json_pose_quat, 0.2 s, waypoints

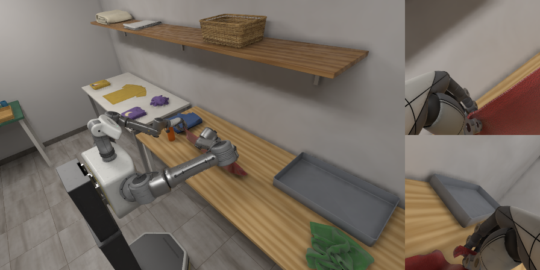R 693 -193 159, 10 -19 -98, 45 -87 21, 3, tips 18 44 134, 26 63 136, 6 63 136, -11 56 132. L 695 316 158, 47 -6 -88, -87 10 -48, 0, tips 18 -46 133, 24 -61 134, 5 -54 136, -11 -52 131. Base. Camera -89 -928 1131, 49 65 -58, 75 -66 -9
{"right": {"position": [0.693, -0.193, 0.159], "rotation": [0.102, 0.966, 0.236, 0.026], "gripper": 0.003, "thumb": [0.018, 0.044, 0.134], "index": [0.026, 0.063, 0.136], "middle": [0.006, 0.063, 0.136], "ring": [-0.011, 0.056, 0.132]}, "left": {"position": [0.695, 0.316, 0.158], "rotation": [0.162, -0.646, 0.723, -0.184], "gripper": 0.000, "thumb": [0.018, -0.046, 0.133], "index": [0.024, -0.061, 0.134], "middle": [0.005, -0.054, 0.136], "ring": [-0.011, -0.052, 0.131]}, "base": [0.000, 0.000, 0.000]}

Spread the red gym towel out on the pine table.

{"right": {"position": [0.674, -0.193, 0.141], "rotation": [0.102, 0.966, 0.235, 0.024], "gripper": 0.000, "thumb": [0.021, 0.074, 0.119], "index": [0.022, 0.043, 0.128], "middle": [0.006, 0.052, 0.131], "ring": [-0.011, 0.056, 0.131]}, "left": {"position": [0.675, 0.317, 0.139], "rotation": [0.161, -0.646, 0.723, -0.183], "thumb": [0.021, -0.072, 0.120], "index": [0.022, -0.046, 0.128], "middle": [0.005, -0.044, 0.131], "ring": [-0.011, -0.053, 0.131]}}
